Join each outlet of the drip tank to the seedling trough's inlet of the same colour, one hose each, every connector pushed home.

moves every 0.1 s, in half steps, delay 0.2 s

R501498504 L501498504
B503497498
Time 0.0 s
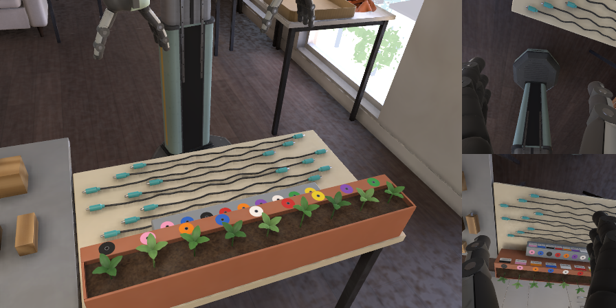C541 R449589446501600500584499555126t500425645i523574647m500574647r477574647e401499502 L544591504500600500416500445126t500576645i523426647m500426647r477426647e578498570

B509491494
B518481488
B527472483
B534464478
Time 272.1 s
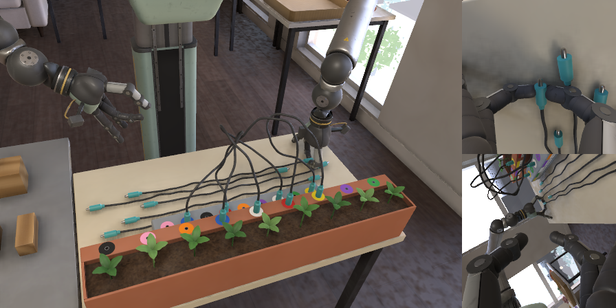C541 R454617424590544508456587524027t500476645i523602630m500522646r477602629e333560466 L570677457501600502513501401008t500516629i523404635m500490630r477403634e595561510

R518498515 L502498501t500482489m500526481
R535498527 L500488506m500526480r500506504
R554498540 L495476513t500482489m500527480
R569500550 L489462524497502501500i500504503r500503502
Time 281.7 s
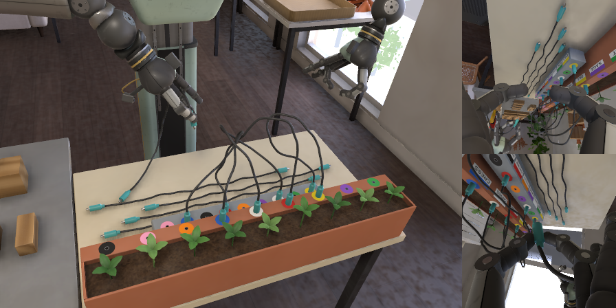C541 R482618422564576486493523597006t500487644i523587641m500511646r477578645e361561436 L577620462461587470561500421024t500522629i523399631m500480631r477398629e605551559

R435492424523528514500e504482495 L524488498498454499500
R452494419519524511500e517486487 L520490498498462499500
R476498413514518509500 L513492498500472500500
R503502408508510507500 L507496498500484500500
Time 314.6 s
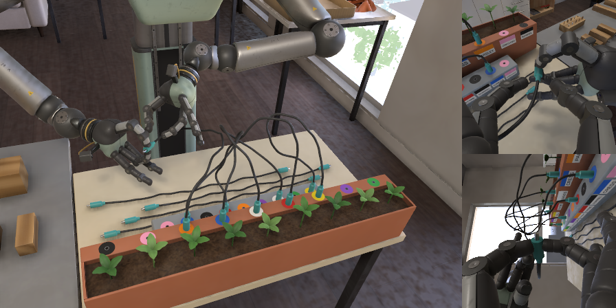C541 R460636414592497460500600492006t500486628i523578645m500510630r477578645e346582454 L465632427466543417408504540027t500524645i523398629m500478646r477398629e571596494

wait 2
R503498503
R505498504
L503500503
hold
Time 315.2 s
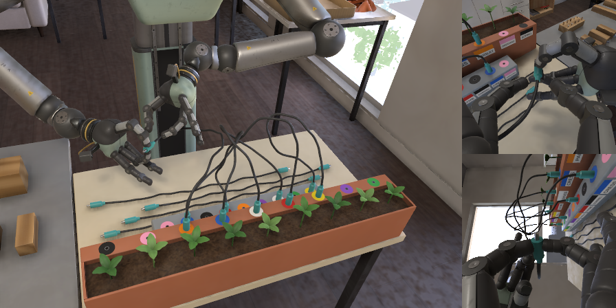C541 R460636414592497460500600492006t500486628i523578645m500510630r477578645e346582454 L465632426465543417408503540027t500524645i523398629m500478646r477398629e571596494

hold
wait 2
L496504492
L494510481497498501500
L492514476
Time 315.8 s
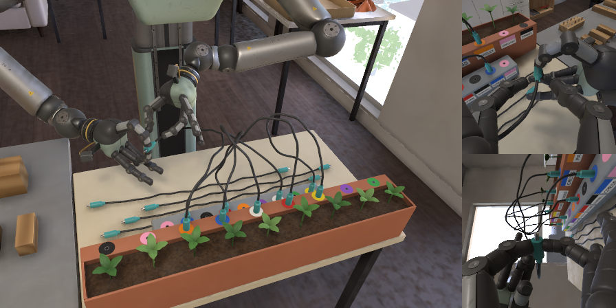C541 R460636414592497460500600492006t500486628i523578645m500510630r477578645e346582454 L465632426465543417408503540027t500524645i523398629m500478646r477398629e571596494

L492516474
L492512480
L494506487e489512500
Le494510504
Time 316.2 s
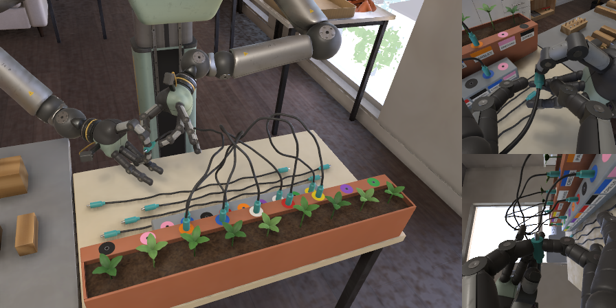C541 R460637414592497460500600492006t500486628i523578645m500510630r477578645e346582454 L463635421466542416408504539027t500524645i523398629m500478646r477398629e568598493

hold
hold
hold
hold
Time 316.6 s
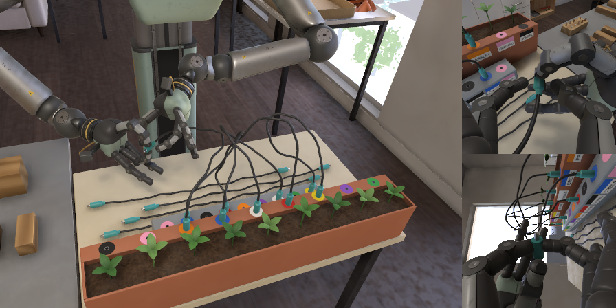C541 R460636414592497460500600492006t500486628i523578645m500510630r477578645e346582454 L462636419466542416408503539027t500524644i523398629m500478646r477398629e567600493

Lt500499500m500501500
Lt500496500m500504500
hold
Lt500496500m500504500
Lt500496500m500504500
Lt500496500m500504500
L501500503t500496500m500504500
Lt500496500m500504500
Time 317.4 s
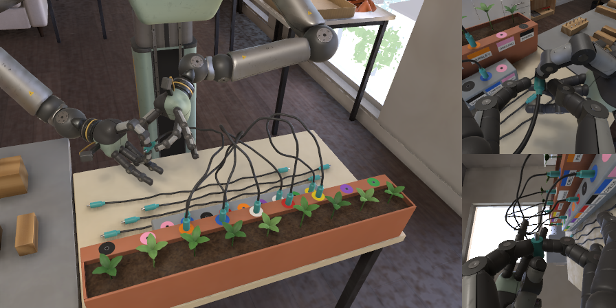C541 R460636414592497460500600492006t500486628i523578645m500510630r477578645e346582454 L462636419466542416408503539018t500519644i523398629m500483646r477398629e567600493

Lt500496500m500504500
L501498503t500501500m500504500
Lt500498499m500505498r500501501
Lt500492497i500505504m500514494r500504504
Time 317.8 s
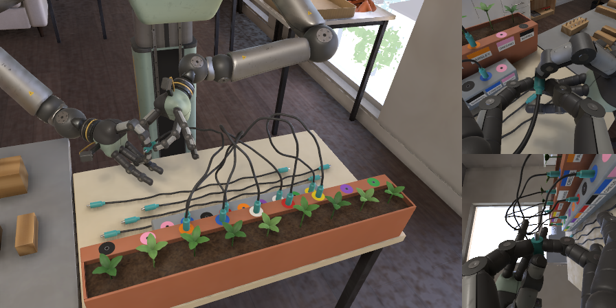C541 R460636414592497460500600492006t500486628i523578645m500510630r477578645e346582454 L462636419466542416408503539012t500516645i523398629m500487647r477398629e567600493

Lt500485494i500506505m500521489r500506505
Lt500485493i500506505m500521489r500506505
Lt500485493i500506505m500522489r500506505
Lt500485494i500506505r500506505
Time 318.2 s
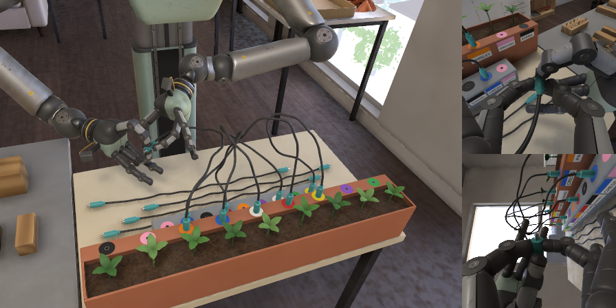C541 R460636414592497460500600492006t500486628i523578645m500510630r477578645e346582454 L462636419466542416408503539009t500515644i523401632m500489646r477400632e567600493

Li500507505r500507505
Li500507504
Li500507504
Rt500512493m500480487 Lt500482491i500507504m500527485r500504502
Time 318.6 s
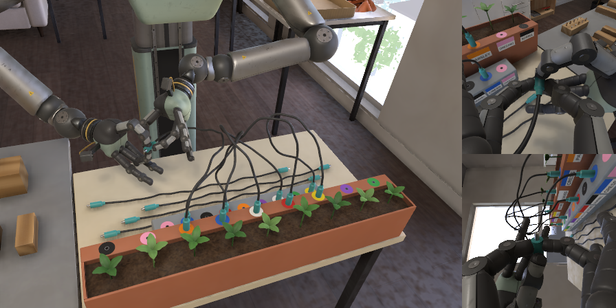C541 R460636414592497460500600492006t500486628i523578645m500510630r477578645e346582454 L462636419466542416408503539008t500514644i523408637m500489646r477407637e567600493

Rt500504498m500493497 Lt500473485i500507504m500538474r500504503
Rt500499500m500499500 Lt500472484i500507503m500540472r500505503
Rm500500499 Li500505502r500504502
Rt500499499m500500499 Li500504502m500541471r500500499
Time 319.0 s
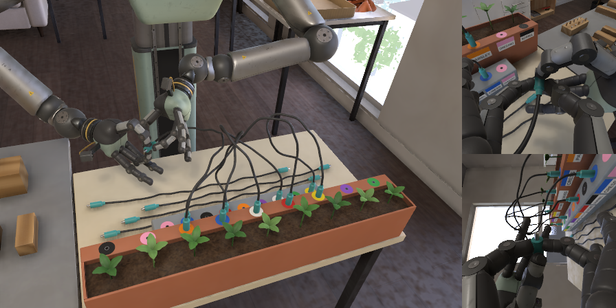C541 R460636414592497460500600492007t500485628i523578645m500510630r477578645e346582454 L462636419466542416408503539007t500514644i523416642m500489646r477413641e567600493

Rm500500499 Lr500501500
Rt500497499i500503499m500503499r500503499 Lr500503501
Rt500493501i500511494m500509500r500511495 Lr500506503
Rt500491501i500514492m500510500r500517491
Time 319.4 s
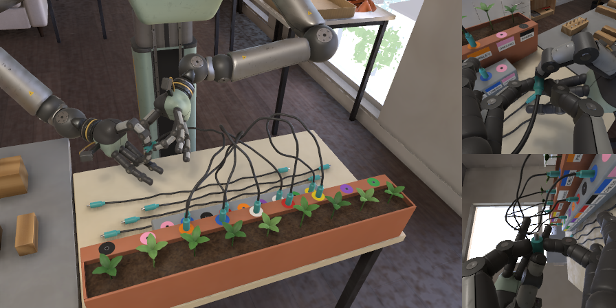C541 R460636414592497460500600492011t500483628i523578645m500512631r477578645e346582454 L462636419466542416408503539007t500513644i523421645m500489646r477415642e567600493

Rt500495501i500514492m500506501r500516490
Rt500499500i500512492m500502500r500513491
Rt500502500i500511492r500509493
Rr500507495
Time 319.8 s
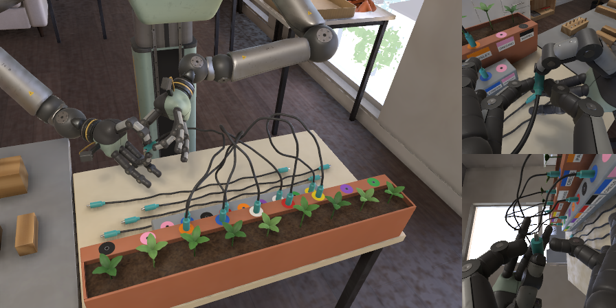C541 R460636414592497460500600492026t500477629i523591638m500520630r477592637e346582454 L462636419466542416408503539007t500513644i523422645m500489646r477421645e567600493

Ri500505496
Ri500502498r500502498
R499500502r500501499
R497500503
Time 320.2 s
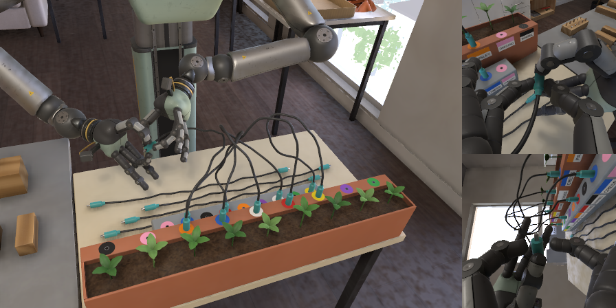C541 R460636414592497460500600492025t500478629i523602630m500520630r477601630e346582454 L462636419466542416408503539007t500513644i523422645m500489646r477421645e567600493

R489498500i500503498r500503497
R477496498
R460498494i500502498 L502498505
R443498493r500503497 L504498508498500499500
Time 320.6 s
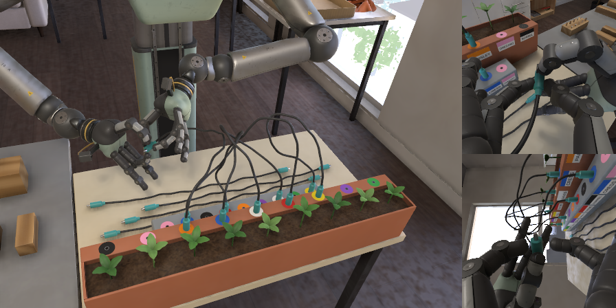C541 R459637414592497460500600492024t500478629i523600631m500520630r477601631e346582454 L462636419466542416408503539007t500513644i523422645m500489646r477421645e567600493

R425498491 L507498511498502495500
R415500489500502500500 L512498515497508490500
R417502490505504504500 L517496512496518482500
R426502493510506508500 L521494507495526473500
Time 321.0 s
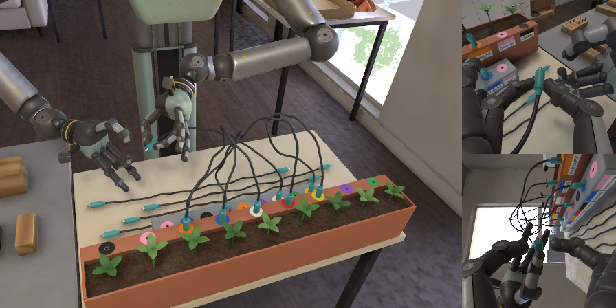C541 R447637411592497460500600493024t500478629i523602629m500520630r477600631e340578459 L463636420466542416408505540007t500513644i523422645m500489646r477421645e568599493

R446506496518510515500 L524492504495530466500e535448497
R466510501526514524500 L527490503494534464500e532436492
R482512504531516528500 L527490503494534464500
R485514505534518531500 L529492502494534462500
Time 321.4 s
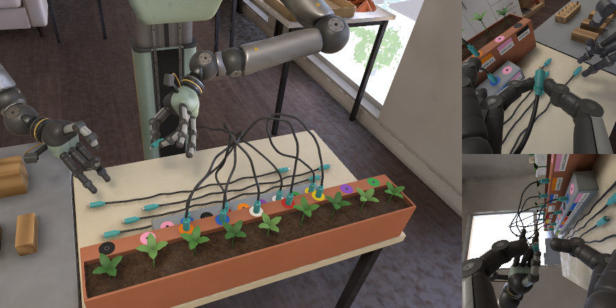C541 R431638409589506455493600501024t500478629i523602629m500520630r477600631e334570467 L467635421460546421419524554007t500513644i523422645m500489646r477421645e574592494

R487514506536518532500 L527492503494534462500
R487512506536518532500 L525492502494534462500
R488512504535518533500 L525490502494534462500e503434484
R488514504535518533500 L525490500494534462500e502432484
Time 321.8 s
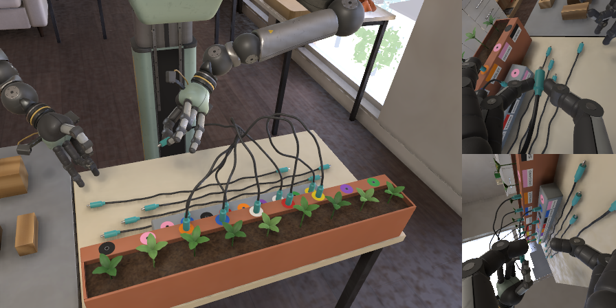C541 R427642409578536449474593527024t500478629i523602629m500520630r477600631e328560476 L472634422455555429445546570007t500513644i523422645m500489646r477421645e580579493

R488514504536518532500 L525492500494534462500
R489516502536518532500 L525492502494534462500
R487516500535518533500 L523490502494534462500
R489514500535518533500 L523490502494534464500
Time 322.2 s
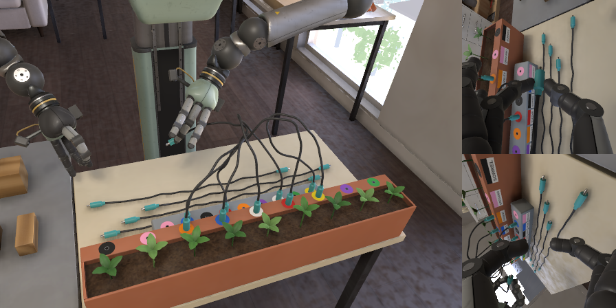C541 R424646410559566453460574554024t500478629i523602629m500520630r477600631e327557478 L478633422455565438480560578007t500513644i523422645m500489646r477421645e580566490

R489514500536518532500 L525494502494534462500
R489516500536520532500 L528498506495532460500e477442481
R489518500537520532500e564518402 L527504507498532459500
R492518499536518532500e572510403 L528512512499528460500
